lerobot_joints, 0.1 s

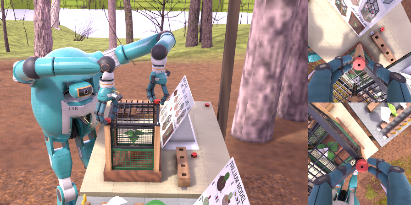R joints 119 35 -84 66 -68 94 -53, 530 -28 302, 0 0 -100, 32 -95 1, 38, tips 0 -28 145, 12 27 146, -12 27 146. L joints 119 75 -92 97 -66 90 61, 468 259 300, 0 -1 -100, 96 27 0, 38, tips 0 28 145, 12 -26 146, -12 -27 147. Torso joints 472. Base. Camera 1767 -597 974, -77 50 -40, 53 85 2
{"right_j1.pos": 119.2, "right_j2.pos": 35.3, "right_j3.pos": -84.4, "right_j4.pos": 66.2, "right_j5.pos": -68.4, "right_j6.pos": 93.5, "right_j7.pos": -53.0, "right_grip.pos": 30, "right_thumb_x.pos": 0.0, "right_thumb_y.pos": -27.9, "right_thumb_z.pos": 145.5, "right_index_x.pos": 11.5, "right_index_y.pos": 26.6, "right_index_z.pos": 146.1, "right_middle_x.pos": -11.5, "right_middle_y.pos": 27.0, "right_middle_z.pos": 146.3, "left_j1.pos": 118.6, "left_j2.pos": 75.2, "left_j3.pos": -91.6, "left_j4.pos": 97.4, "left_j5.pos": -66.1, "left_j6.pos": 90.0, "left_j7.pos": 60.6, "left_grip.pos": 30, "left_thumb_x.pos": 0.0, "left_thumb_y.pos": 28.2, "left_thumb_z.pos": 145.1, "left_index_x.pos": 11.5, "left_index_y.pos": -26.4, "left_index_z.pos": 146.1, "left_middle_x.pos": -11.5, "left_middle_y.pos": -26.8, "left_middle_z.pos": 146.6, "t1.pos": 471.5, "forward.pos": 0.0, "left.pos": 0.0, "turn_left.pos": 0.0}

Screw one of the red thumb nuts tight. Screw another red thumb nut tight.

{"right_j1.pos": 117.5, "right_j2.pos": 35.3, "right_j3.pos": -81.0, "right_j4.pos": 66.7, "right_j5.pos": -70.9, "right_j6.pos": 95.4, "right_j7.pos": -81.8, "right_grip.pos": 30, "right_thumb_x.pos": 0.0, "right_thumb_y.pos": -27.7, "right_thumb_z.pos": 145.4, "right_index_x.pos": 11.5, "right_index_y.pos": 26.7, "right_index_z.pos": 146.0, "right_middle_x.pos": -11.5, "right_middle_y.pos": 27.1, "right_middle_z.pos": 146.3, "left_j1.pos": 120.1, "left_j2.pos": 75.3, "left_j3.pos": -93.6, "left_j4.pos": 97.4, "left_j5.pos": -65.5, "left_j6.pos": 89.4, "left_j7.pos": 89.8, "left_grip.pos": 30, "left_thumb_x.pos": 0.0, "left_thumb_y.pos": 28.3, "left_thumb_z.pos": 145.1, "left_index_x.pos": 11.5, "left_index_y.pos": -26.0, "left_index_z.pos": 146.1, "left_middle_x.pos": -11.5, "left_middle_y.pos": -27.4, "left_middle_z.pos": 146.5, "t1.pos": 471.5, "forward.pos": 0.1, "left.pos": -0.1, "turn_left.pos": 0.0}
